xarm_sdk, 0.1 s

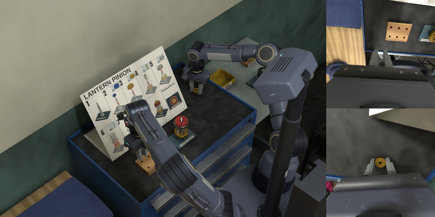R 577 -251 16, -1 0 -100, 97 26 -1, 31. L 385 239 162, 0 0 -100, -1 -100 0, 15. Base. Camera -466 896 1504, 52 -47 -72, -69 -72 -3
right.set_servo_cartesian([577.2, -250.7, 16.1, -179.6, -0.2, 105.1])
right.set_gripper_position(237)
left.set_servo_cartesian([384.6, 238.6, 162.0, 180.0, 0.1, -0.4])
left.set_gripper_position(115)
base.move(0.0, 0.0, 0.0)

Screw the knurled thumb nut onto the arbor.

right.set_servo_cartesian([577.0, -252.3, 46.5, -179.9, 0.0, 110.7])
right.set_gripper_position(0)
left.set_servo_cartesian([384.6, 238.6, 162.1, 180.0, 0.1, -0.4])
left.set_gripper_position(113)
base.move(0.1, 0.2, 0.0)
